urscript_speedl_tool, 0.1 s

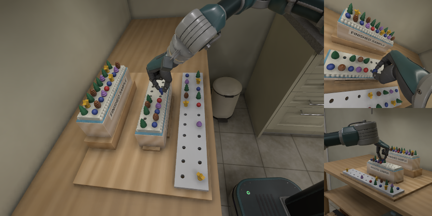R -39 365 411, -1 100 0, -85 -1 52, 3, tips 16 34 124, 16 58 125, 7 45 63, -10 42 56, -22 41 51. Camera 518, -7 75 66, 100 10 0

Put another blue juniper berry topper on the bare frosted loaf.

speedl(in_tool([-0.002, 0.006, 0.025, 0.00, 0.00, 0.00]), a=5)
rq_move(255)
set_thumb([0.000, 0.000, 0.000])
set_index([0.000, 0.000, 0.000])
set_middle([0.000, 0.000, 0.000])
set_ring([0.000, 0.000, 0.000])
set_little([0.000, 0.000, 0.000])
